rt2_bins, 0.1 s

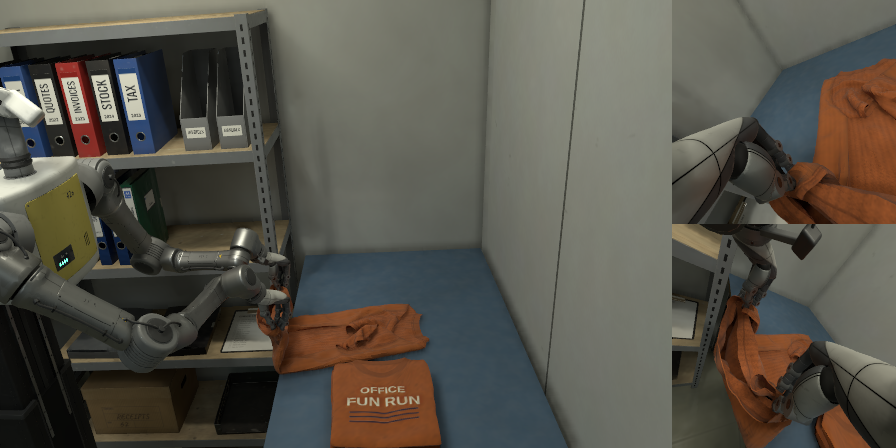R 534 249 154, 0 0 -100, 64 77 0, 0, tips 17 42 135, 24 58 136, 7 58 135, -11 53 132. L 509 476 154, 0 0 -100, -64 -77 0, 1, tips 17 -39 135, 26 -55 136, 5 -57 136, -11 -52 132. Base. Camera 910 -1132 1077, -11 91 -40, 99 9 -7

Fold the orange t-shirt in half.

0 128 128 128 128 128 128 255 128 128 128 128 128 128 128 128 128 128 128 128 128 128 128 128 128 128 255 128 128 128 128 128 128 128 128 128 128 128 128 137 130 128
